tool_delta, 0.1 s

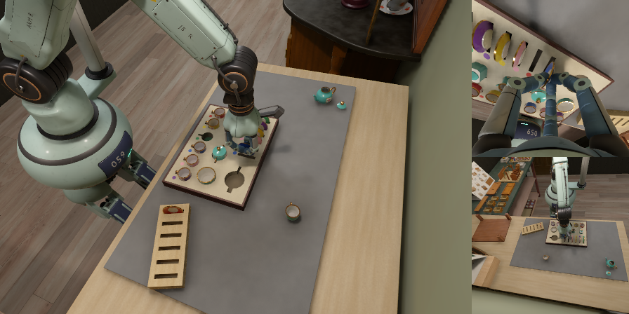R -25 598 475, 0 100 0, -37 0 -93, 1, tips 0 -10 146, 6 5 145, -6 5 145. Base. Camera 682, -7 80 60, 100 8 0

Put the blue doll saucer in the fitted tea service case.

R501499505501500500499t500511494i490493493m510493493
